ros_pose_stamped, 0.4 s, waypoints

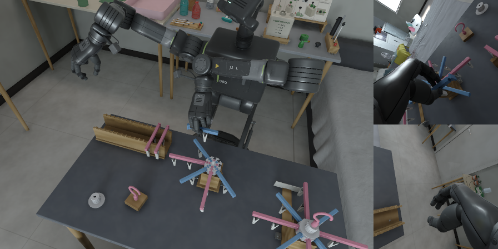R 466 -458 340, -17 -16 -97, 77 -63 -4, 23, tips 15 28 125, 24 66 126, 6 66 125, -10 40 66, -22 39 60. L 429 -38 219, -2 24 -97, -100 -5 1, 7, tips 15 -36 124, 23 -58 125, 6 -58 125, -10 -43 56, -22 -42 51. Base. Camera 1001 114 861, -64 -23 -73, -39 92 6
right_pose: {position: {x: 0.4662, y: -0.4584, z: 0.3402}, orientation: {x: 0.896, y: 0.428, z: -0.112, w: 0.033}}
right_gripper: {position: 0.0232}
right_thumb: {thumb_x: 0.0146, thumb_y: 0.0276, thumb_z: 0.1246}
right_index: {index_x: 0.0236, index_y: 0.0658, index_z: 0.1256}
right_middle: {middle_x: 0.0065, middle_y: 0.0658, middle_z: 0.1252}
right_ring: {ring_x: -0.0101, ring_y: 0.0401, ring_z: 0.0659}
right_little: {little_x: -0.0217, little_y: 0.0394, little_z: 0.0598}
left_pose: {position: {x: 0.4291, y: -0.0383, z: 0.2192}, orientation: {x: -0.718, y: 0.685, z: 0.091, w: 0.081}}
left_gripper: {position: 0.0068}
left_thumb: {thumb_x: 0.0150, thumb_y: -0.0360, thumb_z: 0.1240}
left_index: {index_x: 0.0231, index_y: -0.0576, index_z: 0.1255}
left_middle: {middle_x: 0.0059, middle_y: -0.0579, middle_z: 0.1247}
left_ring: {ring_x: -0.0097, ring_y: -0.0431, ring_z: 0.0558}
left_little: {little_x: -0.0221, little_y: -0.0421, little_z: 0.0510}
base: {forward: 0.0000, left: 0.0000, turn_left: 0.000}

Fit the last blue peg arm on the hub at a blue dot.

right_pose: {position: {x: 0.4660, y: -0.4579, z: 0.3404}, orientation: {x: 0.896, y: 0.428, z: -0.113, w: 0.034}}
right_gripper: {position: 0.0236}
right_thumb: {thumb_x: 0.0147, thumb_y: 0.0277, thumb_z: 0.1246}
right_index: {index_x: 0.0236, index_y: 0.0662, index_z: 0.1257}
right_ring: {ring_x: -0.0101, ring_y: 0.0409, ring_z: 0.0653}
right_little: {little_x: -0.0213, little_y: 0.0385, little_z: 0.0590}
left_pose: {position: {x: 0.4332, y: 0.0387, z: 0.2192}, orientation: {x: -0.863, y: 0.486, z: 0.122, w: 0.060}}
left_gripper: {position: 0.0000}
left_thumb: {thumb_x: 0.0170, thumb_y: -0.0556, thumb_z: 0.1168}
left_index: {index_x: 0.0221, index_y: -0.0475, index_z: 0.1217}
left_middle: {middle_x: 0.0055, middle_y: -0.0490, middle_z: 0.1205}
left_ring: {ring_x: -0.0098, ring_y: -0.0433, ring_z: 0.0556}
left_little: {little_x: -0.0215, little_y: -0.0412, little_z: 0.0507}
base: {forward: 0.0005, left: -0.0004, turn_left: 0.000}
